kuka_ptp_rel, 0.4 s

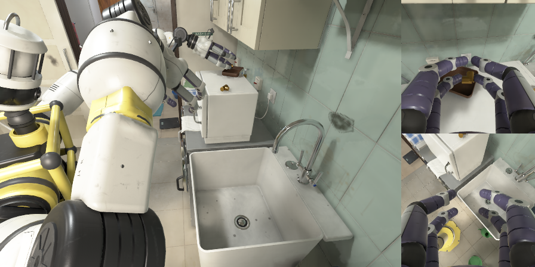R joints 139 44 -88 105 111 -85 130, 621 -198 739, 52 26 -81, 45 -89 0, 61, tips 29 -43 235, 29 44 235, -29 44 234, -29 -44 235. L joints 121 24 -108 51 -54 39 -102, 1119 192 732, 75 -51 -42, -56 -83 1, 6, tips 29 19 231, 29 -12 229, -29 -28 234, -29 29 235. Torso joints 448. Camera 335 -835 1059, 40 72 -57, 87 -49 0

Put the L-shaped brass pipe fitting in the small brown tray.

L: PTP_REL {A1 -6.00, A2 -2.51, A3 6.49, A4 -10.28, A5 2.64, A6 0.47, A7 -10.73}
L: GRIP(5.4)
